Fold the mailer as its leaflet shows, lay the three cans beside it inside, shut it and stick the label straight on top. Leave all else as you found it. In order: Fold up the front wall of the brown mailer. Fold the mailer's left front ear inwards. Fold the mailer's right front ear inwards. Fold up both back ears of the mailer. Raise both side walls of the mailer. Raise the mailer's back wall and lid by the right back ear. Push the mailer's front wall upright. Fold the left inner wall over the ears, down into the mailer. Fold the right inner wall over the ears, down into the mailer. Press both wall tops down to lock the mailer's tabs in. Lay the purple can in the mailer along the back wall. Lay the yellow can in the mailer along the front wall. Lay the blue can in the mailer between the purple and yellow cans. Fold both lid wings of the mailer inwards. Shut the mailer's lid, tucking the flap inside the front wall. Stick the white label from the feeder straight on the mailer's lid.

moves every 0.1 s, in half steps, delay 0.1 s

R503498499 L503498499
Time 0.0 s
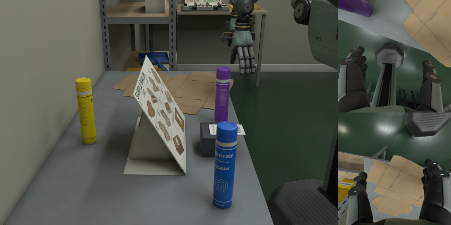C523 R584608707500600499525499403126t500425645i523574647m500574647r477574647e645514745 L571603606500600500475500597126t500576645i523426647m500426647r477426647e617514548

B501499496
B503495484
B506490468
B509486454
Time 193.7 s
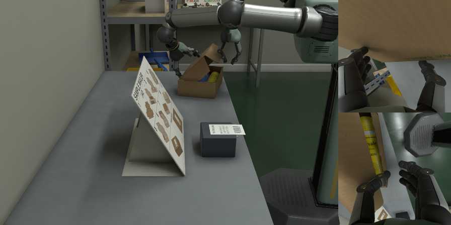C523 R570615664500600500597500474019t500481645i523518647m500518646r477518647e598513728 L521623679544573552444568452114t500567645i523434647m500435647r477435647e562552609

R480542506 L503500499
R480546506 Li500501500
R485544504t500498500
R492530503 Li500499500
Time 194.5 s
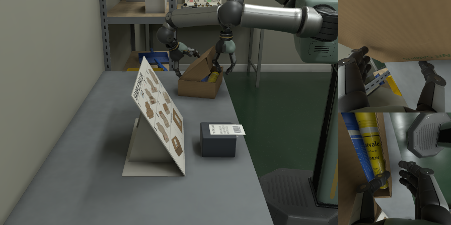C523 R565626665499600500597501475020t500480645i523518647m500518646r477518647e594520726 L521623679544573552444568452114t500567645i523434647m500435647r477435647e562552609

R509514500 L513504495499510517500
R517530497 L523510493498522532500
R517536497e490518493 L524510491497522534500i500501500
R512536497 L523512493497516530500
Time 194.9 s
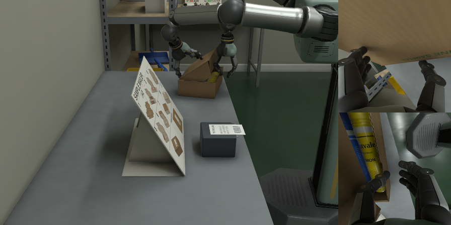C523 R568632665500600500597500475020t500481645i523518647m500518646r477518647e592522726 L524624678536581546428556458114t500567645i523431646m500435647r477435647e561549600

R508526497 L518512495498512523500i500504501
R507514499 L515512496498510519500i500505501
R507508499t500497500 L513512495498510519500i500506501
R507506499 L513512495498508519500i500507502
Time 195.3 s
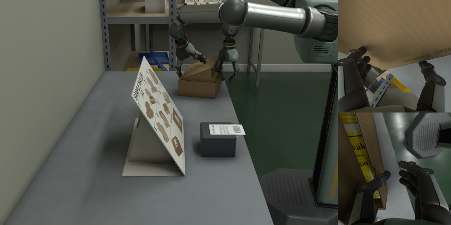C523 R570636664500600500597500475019t500482645i523518647m500518646r477518647e591525725 L526626677527586543419544463114t500567645i523431645m500435647r477435647e561548593

L511510496498504514500i500508502
L506508496i500509502
Rt500496500
Li500510503
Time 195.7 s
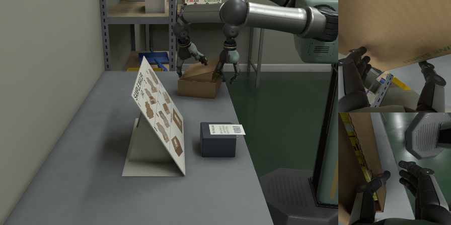C523 R571637664500600500597500475019t500481644i523518647m500518646r477518647e590526725 L526626677523587543416540463114t500567645i523431645m500435647r477435647e561548591

L504508497500504504500
R507492499t500496501 L503508495503510504500i500511503
R518488495 L502508490505514503500i500512503
R526482492t500496501 L502508490504512506500i500512503
R529476494 L503508493501508512500i500512503
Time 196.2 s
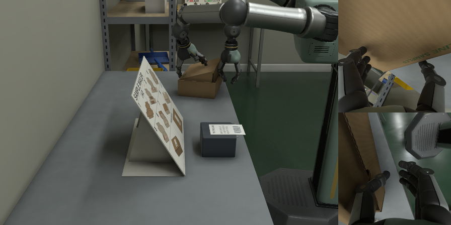C523 R573636663500600500597500475021t500479645i523518647m500518646r477518647e591524725 L526627676525586544414541469114t500567645i523434646m500435647r477435647e561548590

R522470515t500501500 L509508495499508517500
R512466541 L511510496501508522500
R506456562 L511514496501508525500i500505501
R504448577t500502500e544464571 L511514496501506525500i500504501e505496471
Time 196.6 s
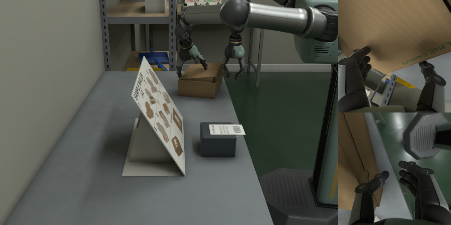C523 R577630669500600500597500474022t500479645i523518647m500518646r477518647e595520733 L527628675517588543408530474114t500567645i523439648m500435647r477435647e562548585

R503442583 L508514497500504524500i500502501
R505444582 L508514497500502524500
R504452571 L507510499501500516500i500501500
R502462556 Li500501501
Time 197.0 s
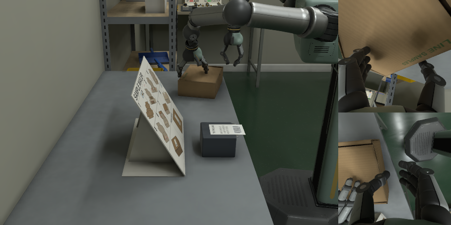C523 R577618686500600500597500474020t500480645i523518647m500518646r477518647e607513749 L528629675503590544404515477114t500567645i523438648m500435647r477435647e563546580

R501478531 Li500500501
R502492510 Li500499501
L507516499i500499500
Li500499500
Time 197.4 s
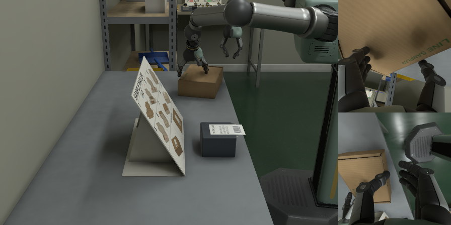C523 R577614692500600500597500474020t500480645i523518647m500518646r477518647e610512753 L528630675503589544404515476114t500567645i523437647m500435647r477435647e563547580

L509514500t500498500i500500499
L504496500t500495500i500503500m500504500r500503500
L498474499499500502500t500491500i500507500m500507500r500507500
L492444498t500489500i500510501m500510500r500510500
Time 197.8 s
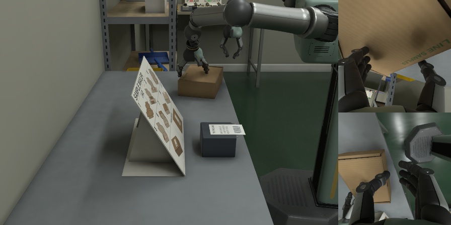C523 R577614692500600500597500474020t500480645i523518647m500518646r477518647e610512753 L528629675503590544404515476109t500564645i523438647m500437647r477437647e563546580

L491430496t500491500i500511500m500511500r500510500
L495452496t500493500i500512500m500511500r500510500
L499480497t500495500i500511500m500511500r500510500
R500500500 L500496500t500495500i500511500m500511500r500510500
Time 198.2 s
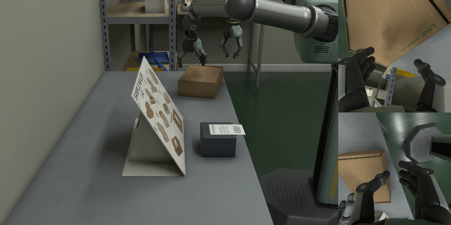C523 R577614692500600500597500474020t500480645i523518647m500518646r477518647e610512753 L526618674503590544404515476087t500554645i523451647m500450647r477449647e564541579

Lt500493500i500511500m500511500r500511500
Lt500492500i500511500m500511500r500511500
Lt500491500i500512500m500512500r500511500
Lt500491500i500512500m500512500r500511500
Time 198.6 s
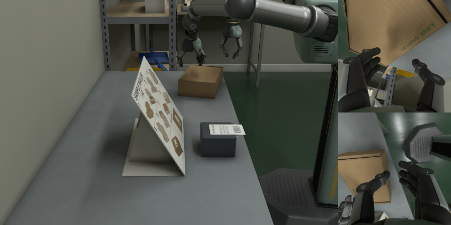C523 R577614692500600500597500474020t500480645i523518647m500518646r477518647e610512753 L526618674503590544404515476068t500548645i523463647m500463647r477461647e564541579

Lt500491500i500512500m500512500r500512500 B494500507
Lt500490500i500512500m500512500r500512500 B481500523
L506496496502500501500t500489500i500506500m500507500r500512500 B466500540
Lt500488500i500506500m500506500r500506500 B456500550
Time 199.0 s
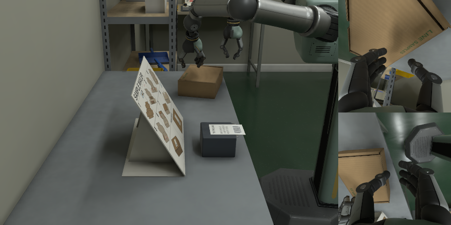C523 R579615687501600500598499479020t500480645i523518647m500518646r477518647e611512747 L529619667501590544405515472044t500538645i523477647m500476647r477475647e576541570

Lt500488500m500505500r500506500 B453501553
Lt500488500 B460501545
Lt500495499i500504499m500504499r500505499 B473500531
L490508506i500501499m500501499r500501499
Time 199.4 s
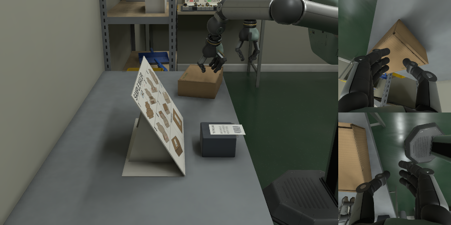C523 R596613669499600500600501493020t500480645i523518647m500518646r477518647e616512734 L549617642494589545410514459026t500525645i523481647m500482647r477481647e604541555

Lt500497500
Lt500496499i500501500m500501500r500501500
Lt500487496i500506498m500505498r500506498
Lt500499500i500499500m500499500r500499500
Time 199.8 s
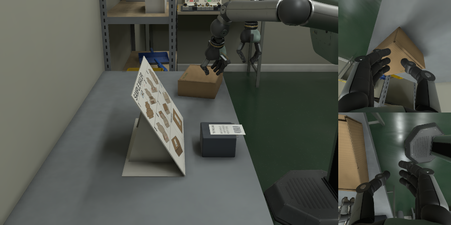C523 R593615669501600500600499494020t500480645i523518647m500518646r477518647e615512735 L547619642494590544411515458021t500522645i523483646m500483646r477483646e604541555

Lt500500501i500497501
Lt500503502i500496501
Lt500501501
hold
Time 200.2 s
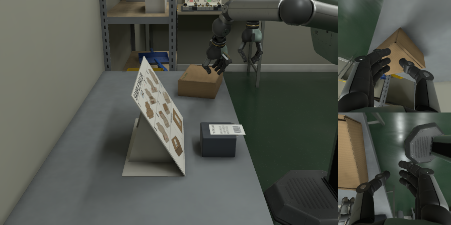C523 R595614669500600500600500494020t500480645i523518647m500518646r477518647e616512735 L548618641494589544410515458020t500520645i523482646m500482646r477482646e604541555

hold
R474494508501502503500t500503500i500497500m500498500r500497500 L510498474497502512500
R440490516501506507500t500503500i500498500m500499500r500499500 L516500443494502526500
R408488521502508510500t500508497i500495499m500496499r500496499 L519502412492504536500
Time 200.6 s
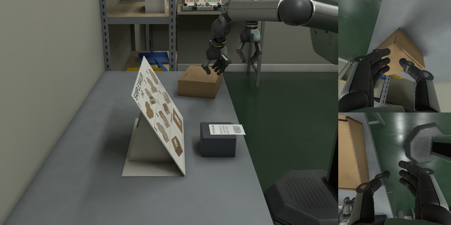C523 R590613670499600500600501493018t500481645i523517647m500517646r477517647e615512735 L549618638489590543409509459020t500520645i523482646m500482646r477482646e608541548

R384488525502510510500t500501500i500499500m500498500r500499500e490504480 L524506388487504541500
R374486527502510510500t500504498i500497499r500497499e485504471 L527508378486504540500
R371484530503510512500t500498501i500501500r500500501e480508466 L529508377486506540500
R370484532503510512500e477512460 L530508381484506539500
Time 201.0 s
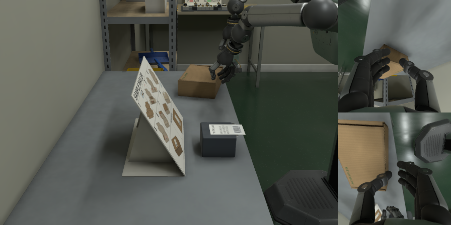C523 R565611675492600502599508486012t500485644i523514646m500515646r477515646e613513730 L553620613464586536410478462020t500520645i523482646m500482646r477482646e624542525

R373484531501510512500r500501500e475516455 L530508386483504536500
R374484529501510512500e469532454 L529508388482504534500
R378486529501510512500e465542452 L531510384480502533500
R399490526501508512500 L531510382480502533500
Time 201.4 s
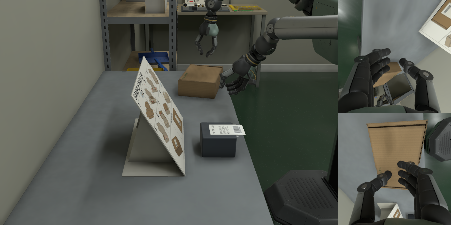C523 R537608682485599504597515479014t500484645i523515646m500515646r477515646e606519720 L559622587443577527419450470020t500520645i523482646m500482646r477482646e648550508

R424490520501506512500 L534510381480502533500
R463492509 L534508386478502532500
R488496506 L534508386477502529500
L533506387478500527500e636550498
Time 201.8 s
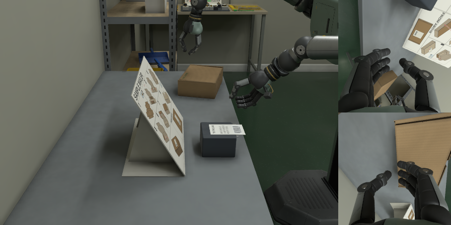C523 R523606685480598505595520475014t500484645i523515646m500515646r477515646e604522715 L565624561426565516433428480020t500520645i523482646m500482646r477482646e680563500

L531506387478500527500e628544510
L531508388479500526500e610536519
L530510390478498523500e592526521
L520510406479498521500
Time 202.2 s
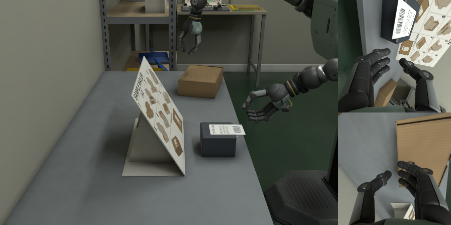C523 R522606685480598505595521475014t500484645i523515646m500515646r477515646e604522715 L571625539416553508446416491020t500520645i523482646m500482646r477482646e700570502

L509508434483498516500
L504504464491498509500
hold
L501496503499500502500
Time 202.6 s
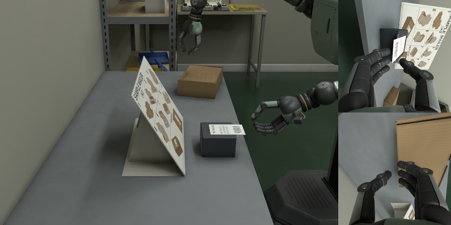C523 R522606685480598505595521475014t500484645i523515646m500515646r477515646e604522715 L573627523410544501456410501020t500520645i523482646m500482646r477482646e710572505

L501498503
R504498502
hold
hold
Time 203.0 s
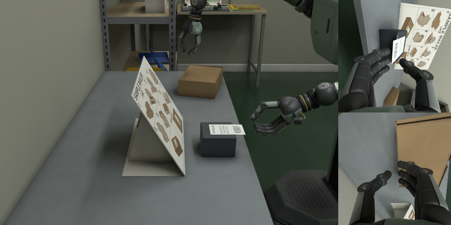C523 R522606685480598505595521475014t500484645i523515646m500515646r477515646e604522715 L573628523410543501457410501020t500520645i523482646m500482646r477482646e710572505

L500496504
L499496506
L500496504
hold
hold
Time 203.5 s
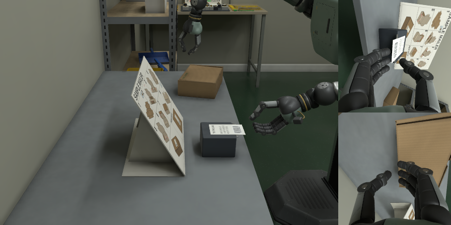C523 R522606685480598505595521475014t500484645i523515646m500515646r477515646e604522715 L573627523410543501457410501020t500520645i523482646m500482646r477482646e709572505

L485516499t500497500i500503500m500502500r500503500e461486488
L467532500500498500500t500497499i500501500m500501500r500501500e431472478
L455526501t500489496i500505499m500505499r500505499e419472479
L457508502t500498500i500501500m500501500r500502500e433480486
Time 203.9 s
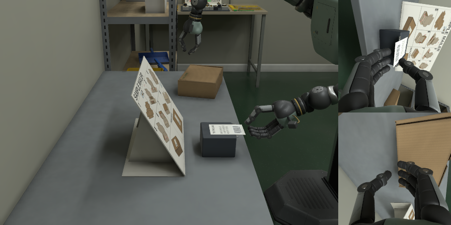C523 R522606685480598505595521475014t500484645i523515646m500515646r477515646e604522715 L566632523410543501457410500015t500516644i523483646m500484646r477483646e698568502

L477498502t500496499i500502500m500501500e461486493
L496496503t500491497i500505499m500505499r500505499e486494498
Lt500502501i500499501m500499501r500499501e496502500
Lt500504502i500499501m500500501r500499501
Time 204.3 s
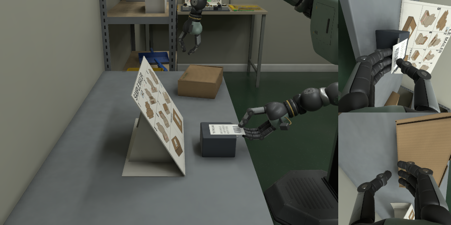C523 R523606685480598505595521475014t500484645i523515646m500515646r477515646e604522715 L563632523410543501457410500006t500510642i523487646m500487646r477487646e694567501

Li500498501m500498501r500498501
hold
hold
hold
L504498502
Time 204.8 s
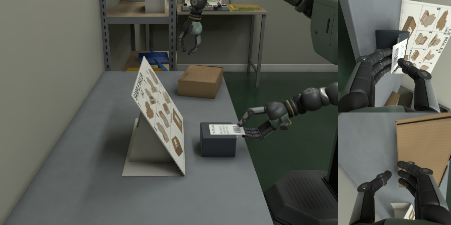C523 R522606685480598505595521475014t500484645i523515646m500515646r477515646e604522715 L563632523410543501457410500013t500516645i523485647m500485647r477485647e694567501

hold
L502498501
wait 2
Lt500496500i500504500m500503500r500504500
Lt500495500i500505500m500505500r500505500
Lt500495500i500505500r500505500
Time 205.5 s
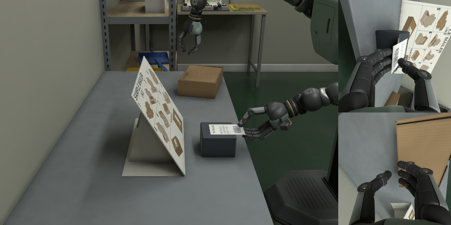C523 R522606685480598505595521475014t500484645i523515646m500515646r477515646e604522715 L563632523410543501457410500011t500515645i523486647m500486647r477487647e694567501

Lt500495500i500505500m500505500r500506500
Lt500495500i500505500m500505500r500506500
Lt500495500i500505500m500505500r500506500
Lt500499500i500501500m500501500r500501500
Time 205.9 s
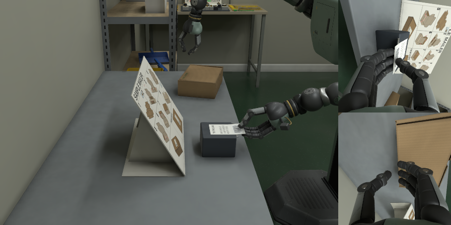C523 R522606685480598505595521475014t500484645i523515646m500515646r477515646e604522715 L563632523410543501457410500000t500509645i523492647m500492647r477493647e694567501

Lt500495498i500502499m500503499r500502499
Lt500491495i500504497m500505497r500504497
Lt500488494i500506497m500507497r500506497
hold
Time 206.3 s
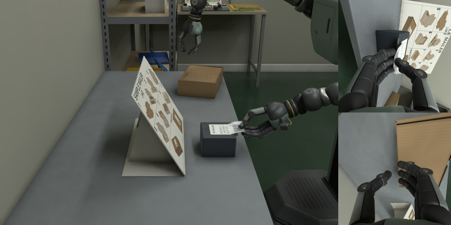C523 R522606685480598505595521475014t500484645i523515646m500515646r477515646e604522715 L563632523410543501457410500000t500507644i523496645m500492647r477497645e694567501

L508494502m500509496
L517488501m500510496
L526478501t500493497i500501500m500511495
L530462501r500501500
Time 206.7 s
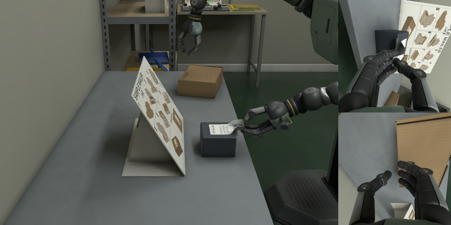C523 R522606685480598505595521475014t500484645i523515646m500515646r477515646e604522715 L565631523410543501457410500000t500504643i523499644m500491647r477500644e698567502

L521450512
L511448527i500501500m500512495
L496460556500502500500r500501500
L479476587501504498500
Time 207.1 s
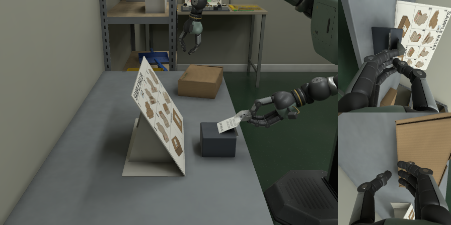C523 R523606685480598505595521475014t500484645i523515646m500515646r477515646e604522715 L568621527410543500457410500000t500504643i523500644m500491647r477501644e702566502

L465490607499506497500
L461496614499506497500
L462496619500506500500m500513495
L462494617500506500500
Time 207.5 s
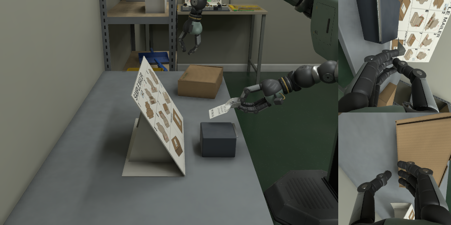C523 R522606685480598505595521475014t500484645i523515646m500515646r477515646e604522715 L561619550411545504455410502000t500504643i523500644m500491647r477501644e681564500

L464494614499506497500e372486513
L464494618499506497500e364480526
L465496616500506500500e367478539
L468498620500506500500
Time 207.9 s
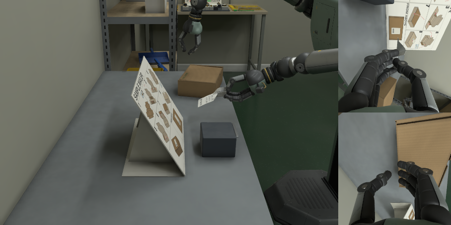C523 R522606685480598505595521475014t500484645i523515646m500515646r477515646e604522715 L552619575411545508455411504000t500504643i523500644m500491648r477501644e654561505

L474496620499506497500
L481498619499506497500
L488498623499506497500e384488587
L495498624499506497500t500494498i500501500m500513494e389494596
